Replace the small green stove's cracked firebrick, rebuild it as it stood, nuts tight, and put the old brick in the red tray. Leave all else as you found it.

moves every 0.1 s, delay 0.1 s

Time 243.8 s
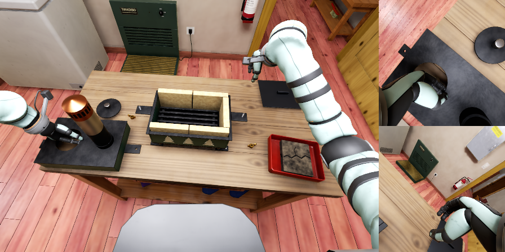C559 R560605367501600498509502600030t513519604i520561606m505561605e593591285 L409633318583555492555416496000t514459600i521449607m507450608e372543262

R545517513t500506499i500496499m500496499
R543522512t500498500i500499500m500499500
R541524512501500500500
R540525512m500501501
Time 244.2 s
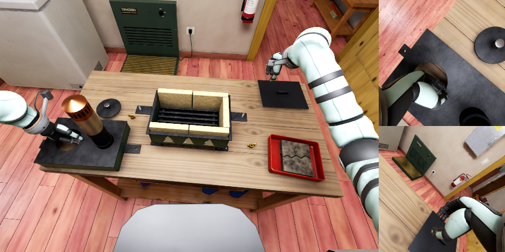C559 R577612373501600498508501600022t513523604i520558605m505557604e598590283 L409633318583555492555416496000t514459600i521449607m507450608e372543262

R540526511
R540527511
R539527512501501501500
R528525508
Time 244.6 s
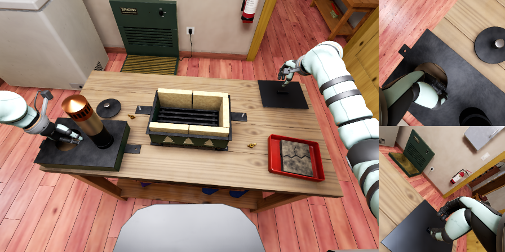C559 R597626379500600499508501600026t513520604i520558605m505559605e600587284 L409633318583555492555416496000t515459600i521449607m507450608e372543262

R514523503501500500500
R505515500
hold
hold
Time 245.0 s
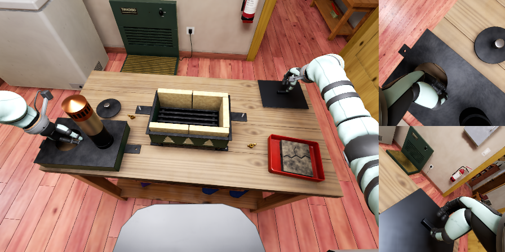C559 R603635381500600500509500600026t513520604i520558605m505559605e599587284 L409633318583555492555416496000t514459600i521449607m507450608e372543262

hold
hold
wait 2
R499498499
hold
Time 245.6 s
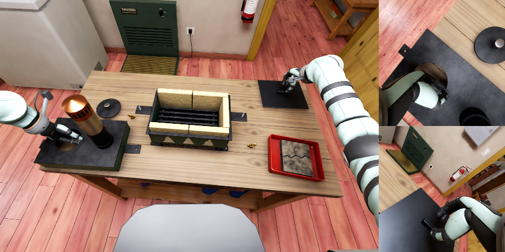C559 R602635381500600500509500600026t513520604i520558605m505559605e599587285 L409633318583555492555416496000t514459600i521449607m507450608e372543262

R500498499
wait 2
R501505498500498500500
R501511498500497500500
R501512498
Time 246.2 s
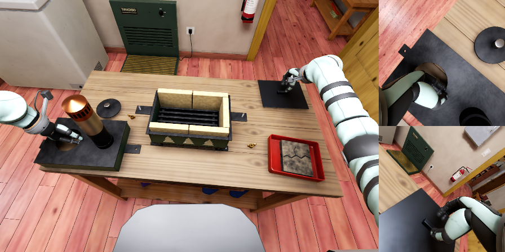C559 R602637381500600500507500600026t513520604i520558605m505559605e598587285 L409633318583555492555416496000t514459600i521449607m507450608e372543262

R501510498
R500509498
R500508499
R501505499
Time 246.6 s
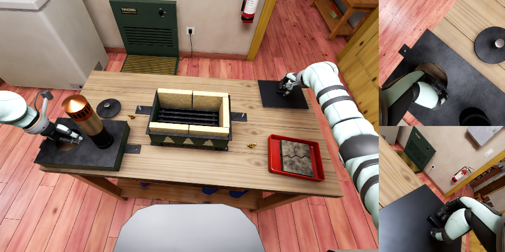C559 R602642381500600500506500600026t513520604i520558605m505559605e596588286 L409633318583555492555416496000t514459600i521449607m507450608e372543262

hold
hold
Rt500502500i500498500m500497500
Rt500504500i500496500m500495500
R501499498500500500500i500495500
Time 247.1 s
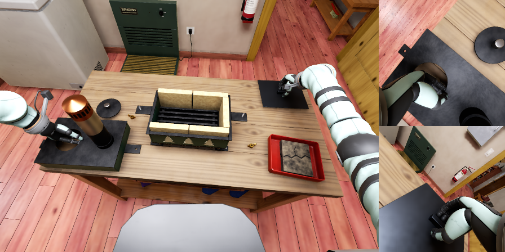C558 R602643382500600500506500600025t513520604i520558605m505558605e596588286 L409633318583555492555416496000t515459600i521449607m507450608e372543262

Rt500504500i500495500m500495500
Rt500503500i500495500m500495500
Rt500503500i500495500m500495500
Rt500503500i500495500m500495500
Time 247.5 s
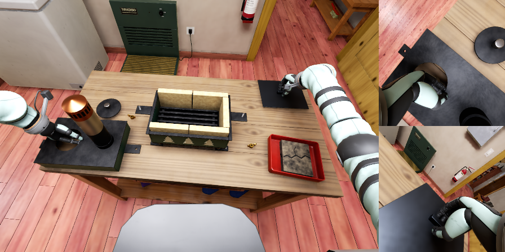C559 R602643382500600500506500600014t513525604i520552605m505551605e596588286 L409633318583555492555416496000t515459600i521449607m507450608e372543262

Rt500503500i500494500m500500499
Rt500503501i500497500m500501500
Rt500504500i499500499
Rt500503499i499496498m500497499
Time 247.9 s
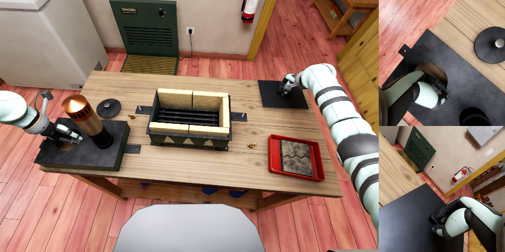C559 R602642382500600500506500600010t513528604i521549606m505551605e596588286 L409633318583555492555416496000t515459600i521449607m507450608e372543262

Rt501511496i498491497m500493497
R501500498t502517492i498487495m499489495
Rt502519492i497487495
Ri497487495
R501497497m500491496
R501495498i498488496
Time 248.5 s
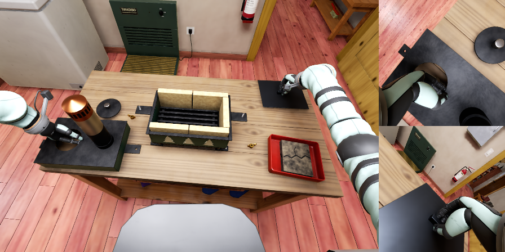C559 R602643382500600500506500600006t513530604i520548605m505548605e597588285 L409633318583555492555416496000t515459600i521449607m507450608e372543262

R501490499
R500484498
R495473492
R491461486500501500500
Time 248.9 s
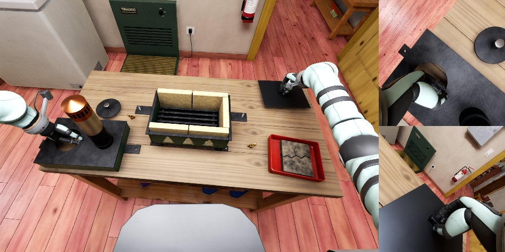C559 R602639380500600500506500600006t512529604i520547606m506548605e599589283 L408633318583555492555417497000t514459600i521449607m507450608e371543262

R491456483500502500500
R492453484500502500500
R493450485e514490496
R492447486e513487499
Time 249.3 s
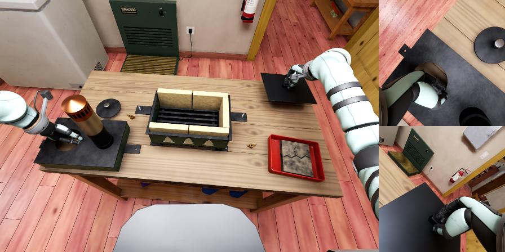C559 R598624375500600500508500600006t512529604i520547606m506548605e604589278 L408633318583555492555416496000t514458600i521449607m507450608e371543262

R487448486e509488501
R481452484e505489503
R469465481e500496502
R458480479e495503502
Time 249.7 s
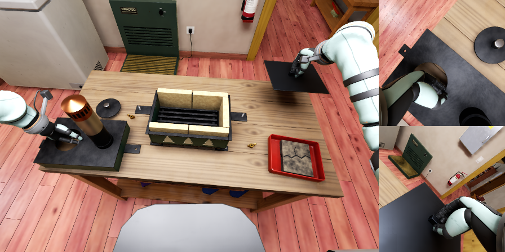C559 R591602368501600500509500600006t512529604i520547606m506548605e609584278 L408633318583555492555416496000t514458600i521449607m507450608e371543262

R453490479e491507504
R452493480e488508506
R451494480t504520491e485508507
R451495479e482508509
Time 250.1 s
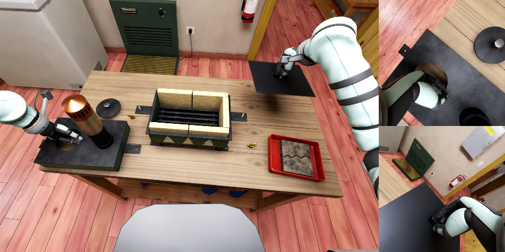C559 R573599360501600500509500600006t512529604i520547606m506548605e606587279 L408633318583555492555416496000t515458600i521449607m507450608e371543262

R451495479e480507511
R452494479
R452494479
R452495480
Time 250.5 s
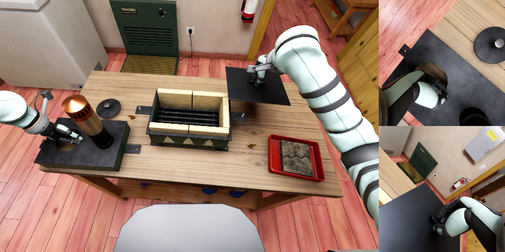C559 R549599351500600500509500600006t513529604i520548606m506548605e594591284 L409633318583555492555416496000t515459600i521449607m507450608e372543262

R453495480
R452495479
R452495479e462508509
R454496479e460508507
